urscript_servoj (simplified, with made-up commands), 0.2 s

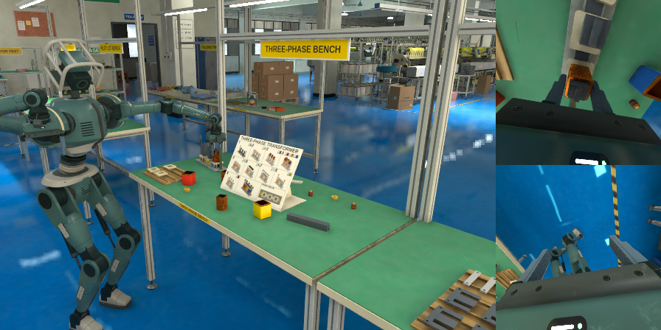R joints 49 115 -26 125 -61 101 -123, 246 -420 1123, 0 1 -100, -57 -82 -1, 110. L joints 94 57 -114 52 -75 75 -46, 520 534 894, 0 0 -100, 63 78 0, 44. Torso joints 397. Base. Camera 1385 -1452 1506, -30 90 -30, 95 32 0
right: servoj([0.8619, 2.0023, -0.4552, 2.1756, -1.0668, 1.7636, -2.1518])
right: rq_move(0)
left: servoj([1.6359, 0.9929, -1.9923, 0.9103, -1.3117, 1.3086, -0.8077])
left: rq_move(152)
set_torso([0.397])
set_base([0.000, 0.000, 0.0000])

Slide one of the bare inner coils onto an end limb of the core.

left: servoj([1.6351, 0.9929, -1.9927, 0.9110, -1.3118, 1.3075, -0.8071])
left: rq_move(132)
set_base([0.000, 0.000, 0.0001])
